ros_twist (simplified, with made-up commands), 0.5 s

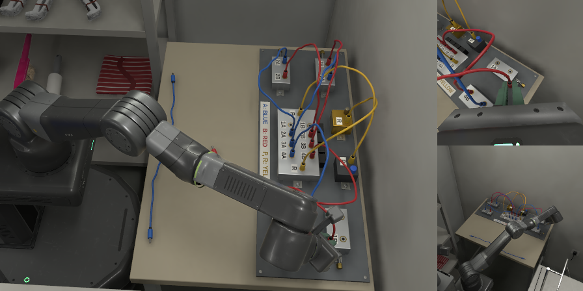R 792 -323 913, 49 42 -76, 65 -76 0, 9. Base. Camera 584 -811 1948, -3 57 -82, 100 5 0

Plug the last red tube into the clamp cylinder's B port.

twist: {linear: {x: 0.077, y: 0.064, z: -0.067}, angular: {x: 0.10, y: -0.11, z: -0.03}}
gripper: {position: 0.001}
cmd_vel: {linear: {x: 0.000, y: 0.000}, angular: {z: 0.000}}
